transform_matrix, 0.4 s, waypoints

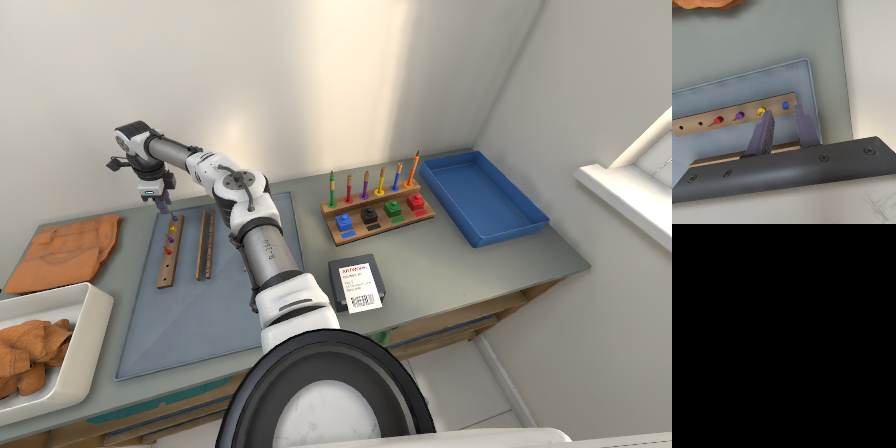R 799 458 906, -2 20 -98, 99 15 1, 28. Base. Camera 246 -6 1463, 62 -5 -78, -7 -100 0
matrix: -0.153 0.988 -0.023 0.799 0.967 0.155 0.203 0.458 0.204 0.008 -0.979 0.906; gripper: 0.028
base: 0.000 0.000 0.000

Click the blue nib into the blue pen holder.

matrix: -0.150 0.988 -0.019 0.799 0.967 0.151 0.205 0.459 0.205 0.012 -0.979 0.853
